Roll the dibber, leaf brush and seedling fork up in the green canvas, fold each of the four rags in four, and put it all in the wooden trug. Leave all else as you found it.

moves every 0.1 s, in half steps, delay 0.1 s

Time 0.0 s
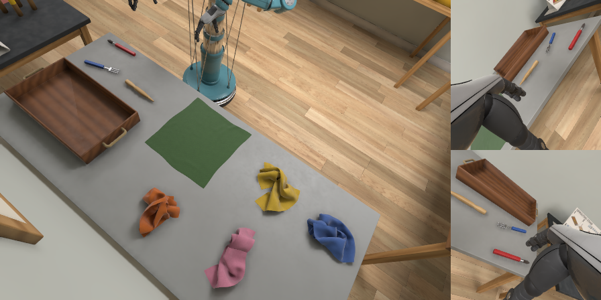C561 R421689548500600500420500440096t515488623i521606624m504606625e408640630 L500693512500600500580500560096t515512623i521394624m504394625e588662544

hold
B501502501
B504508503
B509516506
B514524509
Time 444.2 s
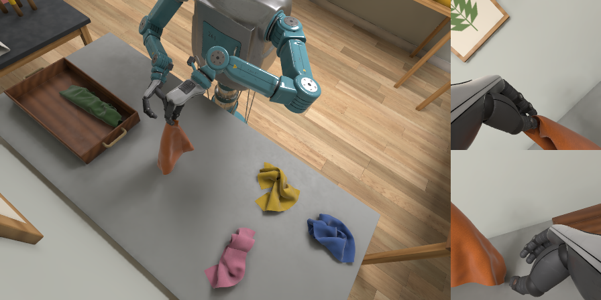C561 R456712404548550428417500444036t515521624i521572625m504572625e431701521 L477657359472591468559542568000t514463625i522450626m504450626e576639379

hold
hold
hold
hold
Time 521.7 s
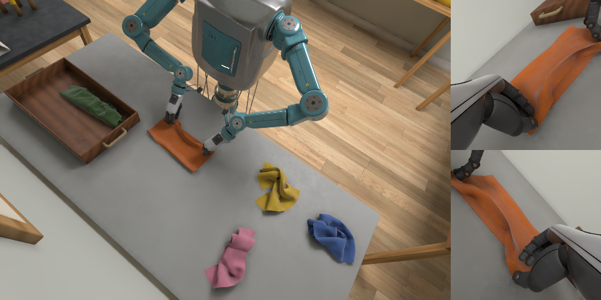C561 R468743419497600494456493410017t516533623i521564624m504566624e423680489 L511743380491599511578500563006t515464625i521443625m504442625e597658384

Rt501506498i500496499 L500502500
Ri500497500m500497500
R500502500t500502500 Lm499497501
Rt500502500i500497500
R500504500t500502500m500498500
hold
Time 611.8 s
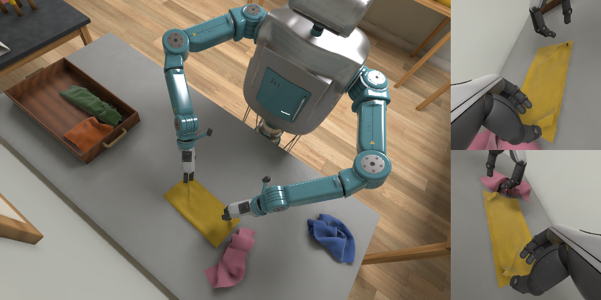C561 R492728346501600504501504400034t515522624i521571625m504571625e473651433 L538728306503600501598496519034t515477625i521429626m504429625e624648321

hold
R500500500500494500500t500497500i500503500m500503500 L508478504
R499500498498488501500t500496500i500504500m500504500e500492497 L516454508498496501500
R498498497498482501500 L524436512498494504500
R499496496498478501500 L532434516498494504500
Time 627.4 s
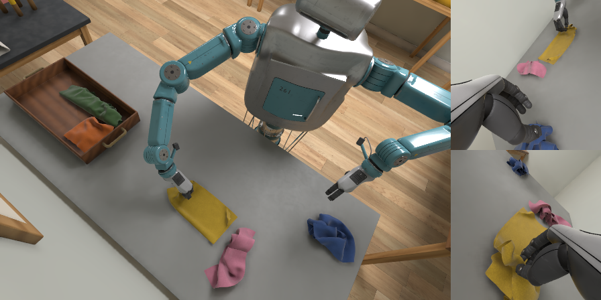C561 R487738329501600500576500435000t516543622i521557624m504556624e475664408 L621694322501600500578499562034t515477625i521428626m504429625e707632361

R492514499
R496504498
hold
hold
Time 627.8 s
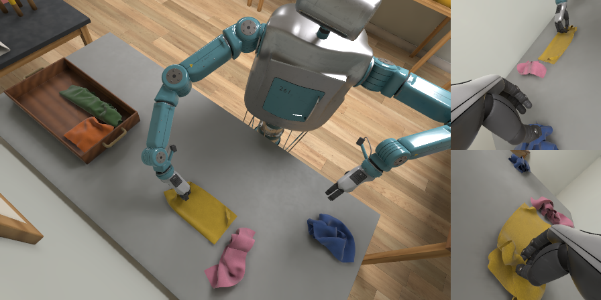C561 R485741329500600500576500435000t516543622i521557624m504556624e476666406 L621694322501600500578499562034t515477625i521428626m504429625e707632361

Rt500505498i499495498m501500500
R498498501t499493501i500505500m500509501
R497498502502500499500t499479502i500516501m500518501
R495500504t499475502i500519501m500520501
R497500502i500515501
R497500502501498502500
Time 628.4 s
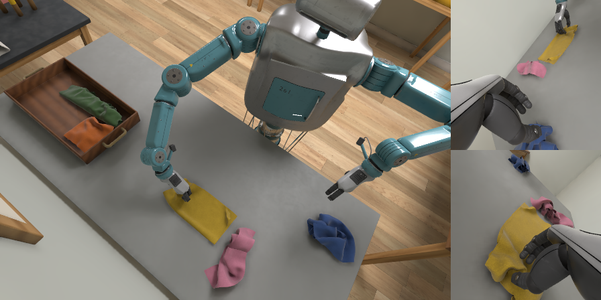C561 R484741329501600500576500435035t515523624i521572625m504573625e476666406 L621694322501600500578499562034t515477625i521428626m504429625e707632361

R497500502t500496500
R497500502i500502500
R497500502
R497500502i500501500
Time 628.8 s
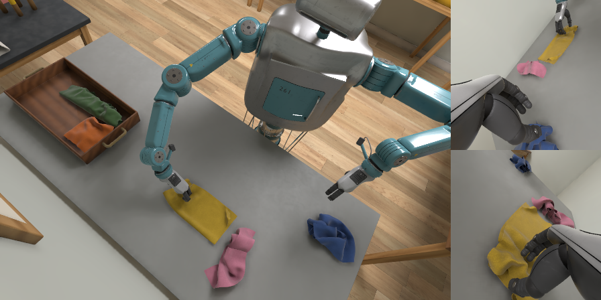C561 R483741330500600501577500436045t515517624i521577625m504577625e476666406 L621694322501600500578499562034t515477625i521428626m504429625e707632361

hold
Ri500499500
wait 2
R500482500t500497500i500503500m500503500
R500464500
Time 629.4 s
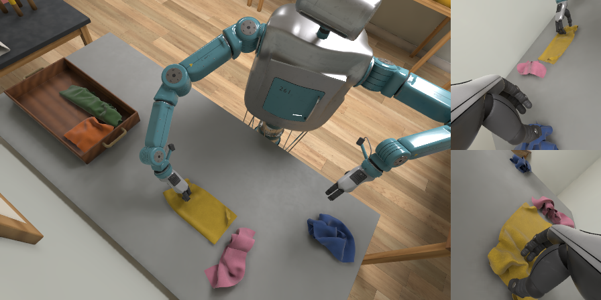C561 R483741330500600501577500436045t515517624i521577625m504577625e476666407 L621694322501600500578499562034t515477625i521428626m504429625e707632361

R502456499t500493500i500507500m500507500
R506460498499500498500
R513466490
R524476485
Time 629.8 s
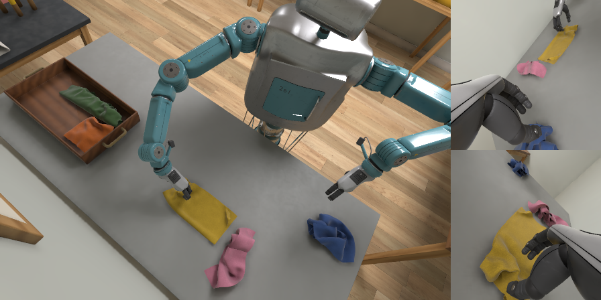C561 R483733330500600500577500436057t515511624i521583625m504583625e473662409 L621694322501600500578499562034t515477625i521428626m504429625e707632361

R535484476i500501500
R546488471e510488477
R547492470
R541494472
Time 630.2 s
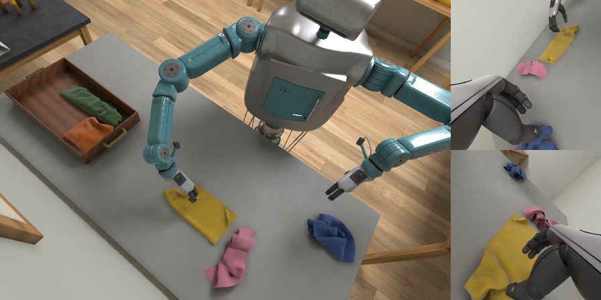C561 R490729326501600500577500436060t515510624i521584625m504584625e474660406 L621694322501600500578499562034t515477625i521428626m504429625e707632361

R527498482
hold
R500500500
hold
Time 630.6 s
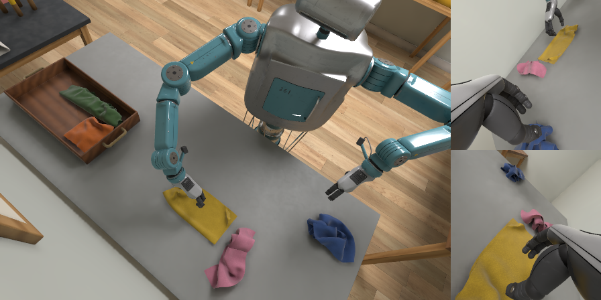C561 R496728322501600500577500436060t515509624i521584625m504584625e477659402 L621694322501600500578499562034t515477625i521428626m504429625e707633361

hold
R510508490
R521518482500498500500
R530526477500496503500
R529530478500494503500
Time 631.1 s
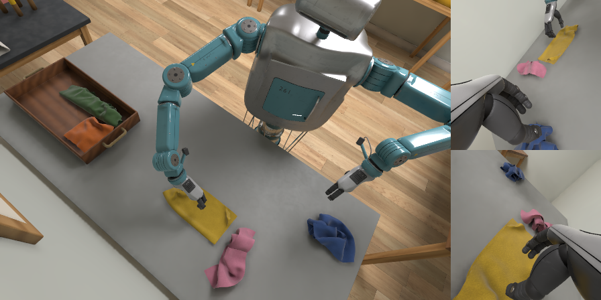C561 R498730320501600500577499436060t515509624i521584625m504584625e479661400 L621694322501600500578499562034t515477625i521428626m504429625e708633361

R521532484500494500500
R513532490500496500500
R505530496
R502528499
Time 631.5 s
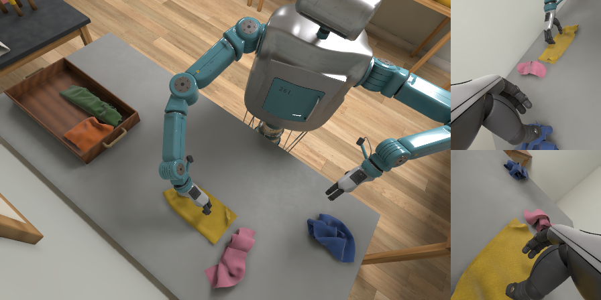C561 R502736317500600500579500439060t515509624i521584625m504584625e484665395 L621694322501600500578499562034t515477625i521428626m504429625e707633361

R499524498
R502520499
R500512500
hold
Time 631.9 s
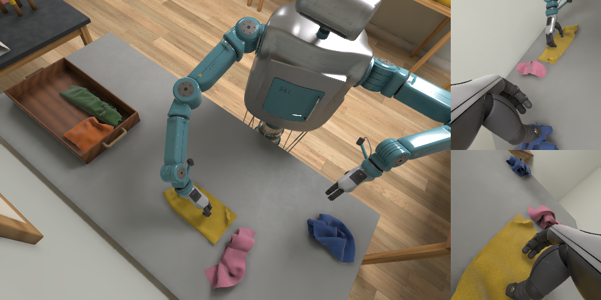C561 R503741316500600500580500439060t515509624i521584625m504584625e487668394 L621694322501600500578499562034t515477625i521428626m504429625e707633361

hold
hold
R500502500
R500504500
R500506500
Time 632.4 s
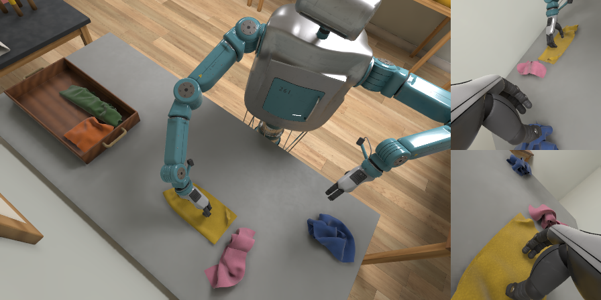C561 R503742316499600500579500439060t515509624i521584625m504584625e487668394 L621694322501600500578499562034t515477625i521428626m504429625e708633361

R500508500
R500508500
R500508500
R500510500t500503500i500498500m500499500
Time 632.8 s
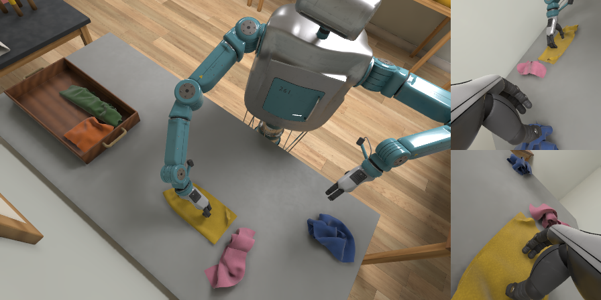C561 R503743316500600500579500439060t515509624i521584625m504584625e488669394 L621694322501600500578499562034t515477625i521428626m504429625e708633361

Rt500510500i500494500m500497500
Rt501516499i500491500m500496500
Rt501518498i500489499m500495499
Rt501516498i500490499m500494500
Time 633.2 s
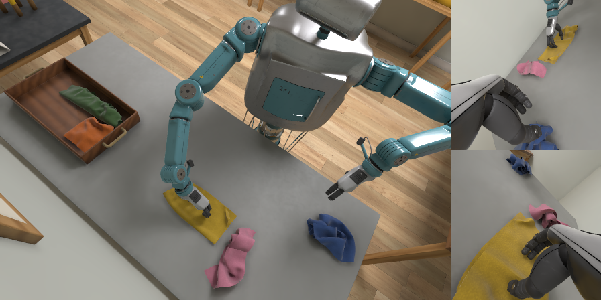C561 R503743316500600500579500439047t515518624i521579625m504581625e489669393 L621694322501600500578499562034t515477625i521428626m504429625e708633361

Ri500491499m500494500
Rt500507499i500492499m500494500
Rt500502500i500495500
Rt500502500i500496500m500496500
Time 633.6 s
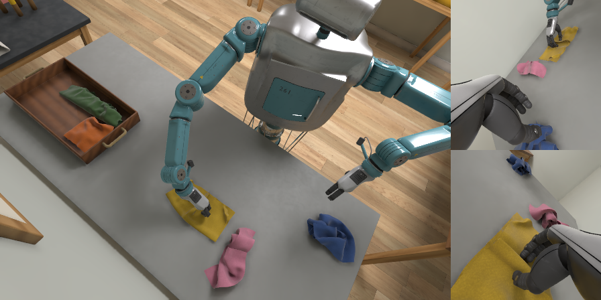C561 R503743316500600499579499439026t516531622i521570624m504574624e489669393 L621694322501600500578499562034t515477625i521428626m504429625e708633361

Rt500500501
R498510504t500505499i500494499m500496500
Rt500506499i500494499m500496500
Rt500508498i500493499m500495500
Rt501507499m500496500
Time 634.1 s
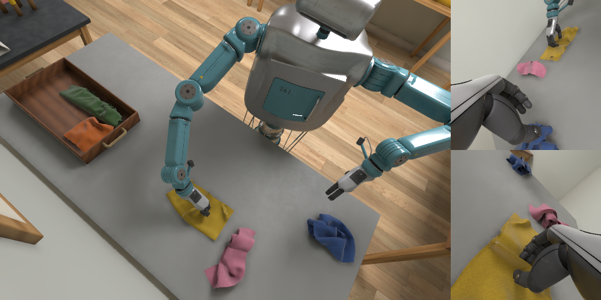C561 R503743316500600499579500439019t516533622i521565624m505569624e489669393 L621694322501600500578499562034t515477625i521428626m504429625e707633361

Rt501506499i500495500m500496500
Rt500505499m500496500
Rt500504499i500496499m500496500
Rt500504499i499496499m500497500
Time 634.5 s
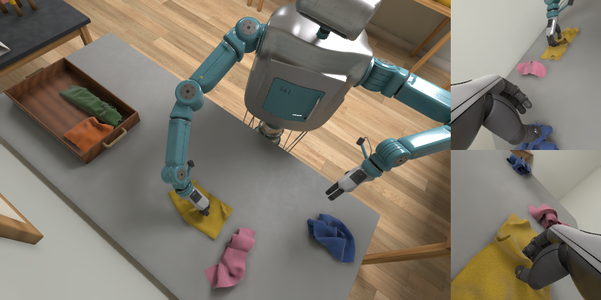C561 R503743316500600499579500439008t516540621i521560623m505564623e489669393 L621694322501600500578499562034t515477625i521428626m504429625e708633361

Rt500504499i499496499m500497500
Rt500505499i500496499
Ri500495499m500498500
R495510504m500498500
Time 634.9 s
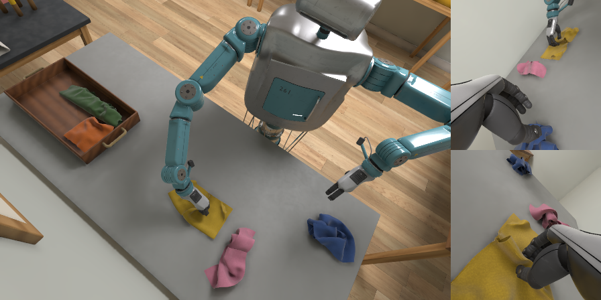C561 R503743316500600499579500439004t515541621i521559623m505561623e489669393 L621694322501600500578499562034t515477625i521428626m504429625e708633361

Rt501506498
Ri500494499m500497500
R495508504
hold
R497510502t501507498i499494498m500498500
Rm500498500
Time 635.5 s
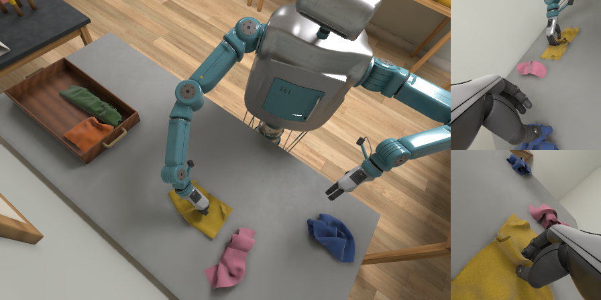C561 R503743316500600499579499439003t516541622i521558624m505559624e489669393 L621694322501600500578499562034t515477625i521428626m504429625e708633361

Rt501508498i499494498
Ri500493498
Rm500498499
Rt501508497
Rt501509497m500497499
hold
R496506505
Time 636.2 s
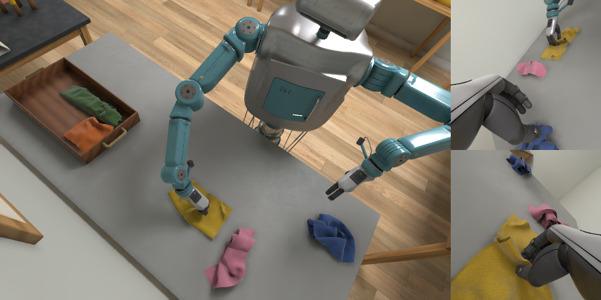C561 R503743316500600499579500439002t516541622i521558624m505558624e489669393 L621694322501600500578499562034t515477625i521428626m504429625e707633361

R496502505501498502500i499492498
R498496504
R498488504
R497480502i500492497m500497499
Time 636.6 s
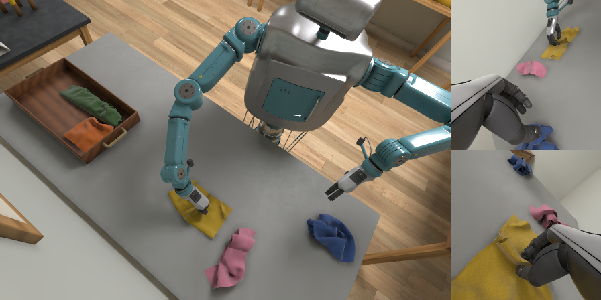C561 R503743317500600500580500440001t515541622i521557625m504558624e488669394 L621694322501600500578499562034t515477625i521428626m504429625e707633361

R498476501t501510496i500492497
R498470501
R501464502
R501458504
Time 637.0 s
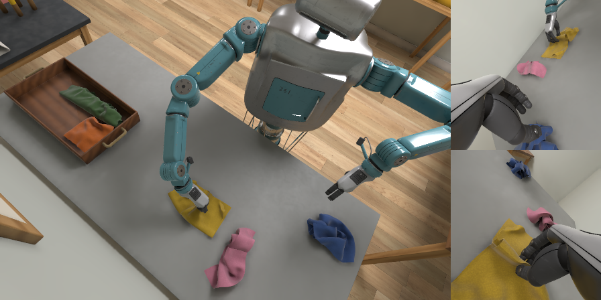C561 R502737317499600500580500440001t515541623i521557625m504557624e485666395 L621694322501600500578499562034t515477625i521428626m504429625e708633361

R501452504
R499444506
R501442504502498499500e482464509
R499440506
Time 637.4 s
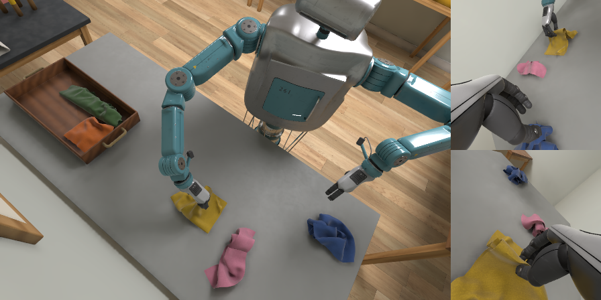C561 R502726318499600500580501440001t515541623i521557625m504557624e481661398 L621694322501600500578499562034t515477625i521428626m504429625e708633361

R499440506
R497442510
R496442511
R496444511
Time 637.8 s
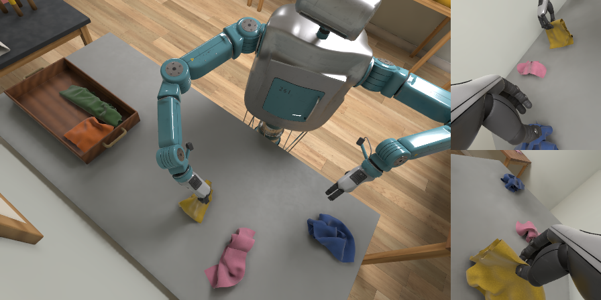C561 R502714319500600500580501440001t515541623i521557625m504557624e477654400 L621694322501600500578499562034t515477625i521428626m504429625e708633361

R494446512
R494448512
R492452513e488472514
R494458512
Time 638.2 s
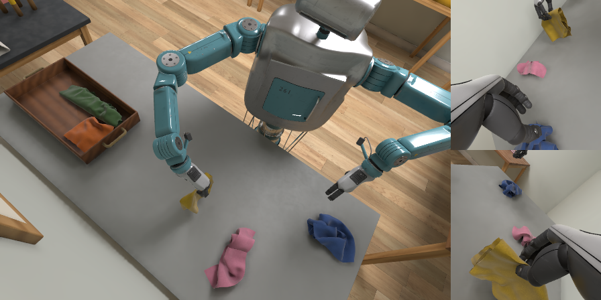C561 R501703322500600500580500440001t515541623i521557625m504557624e474649404 L621694322501600500578499562034t515477625i521428626m504429625e708633361

R494464509
R496478505
hold
hold
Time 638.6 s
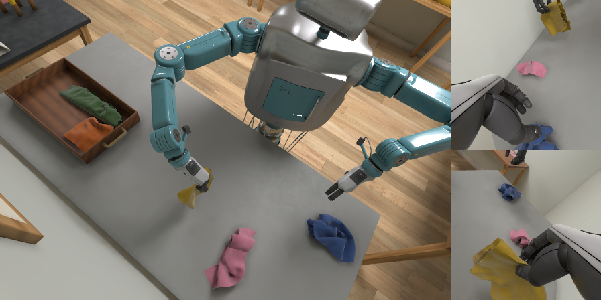C561 R500697324500600500580501441001t515541623i521557625m504557624e472645406 L621694322501600500578499562034t515477625i521428626m504429625e707632361

hold
hold
hold
hold
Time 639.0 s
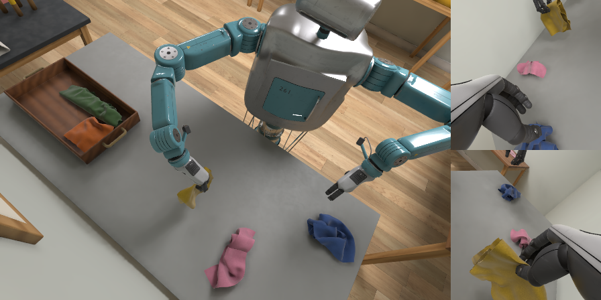C561 R500697324500600501580501441001t515541623i521557625m504557624e472645406 L621694322501600500578499562034t515477625i521428626m504429625e707632361

R496482491500504500500
R490466483500508500500
R487456480498508501500
R488462481498508501500
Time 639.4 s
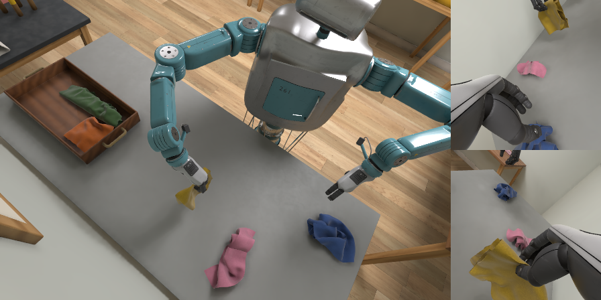C561 R498692321500600500578500438001t515541623i521557625m504557624e472644405 L621694322501600500578499562034t515477625i521428626m504429625e707632361

R493474488
hold
R499498498
hold
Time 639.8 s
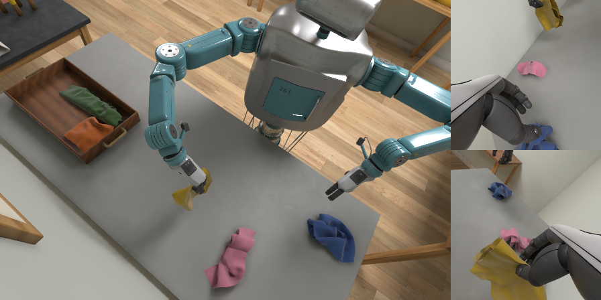C561 R497688319499600500576500436001t515541623i521557625m504557624e473642403 L621694322501600500578499562034t515477625i521428626m504429625e707632361

hold
hold
B499496500
B498489501
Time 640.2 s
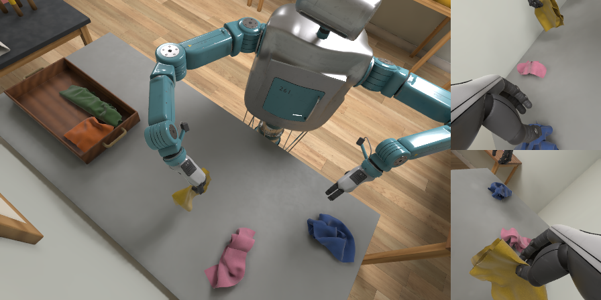C561 R497688319499600500576500436001t515541623i521557625m504557624e473642403 L621694322501600500578499562034t515477625i521428626m504429625e707632361

B496480501
B494472502
B492464502
B491458503
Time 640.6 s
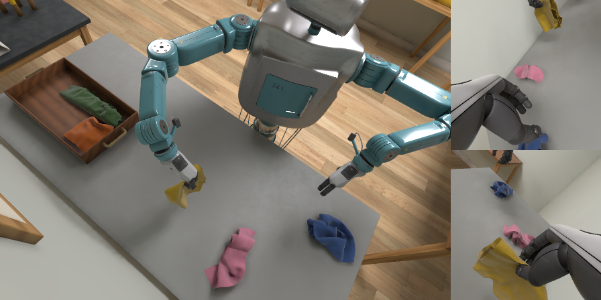C561 R489688323499600500577500436001t515541623i521557625m504557624e466642406 L613694327501600500578499562034t515477625i521428626m504429625e701632365

B489452503
B488446504
B487441504
B487438504
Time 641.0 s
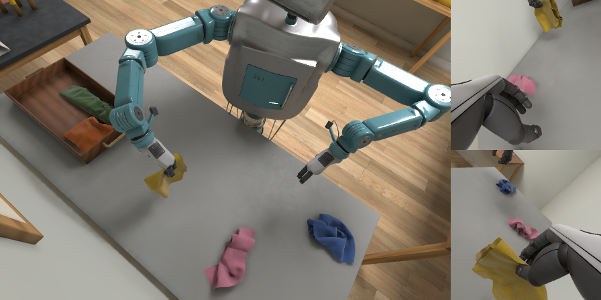C561 R471688333499600500577500437001t515541623i521557625m504557624e448642415 L595694338501600500577500563034t515477625i521428626m504429625e683632377

B486435504
B486433505
B485432505
B485431504
